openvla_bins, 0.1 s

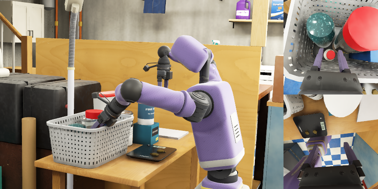R 101 -23 2013, -3 99 14, 42 -11 90, 68. L -187 136 1746, -64 64 43, 48 -10 87, 38. Camera 539, 3 -99 -14

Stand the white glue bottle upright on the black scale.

128 128 128 128 128 128 255 127 128 128 128 128 128 119
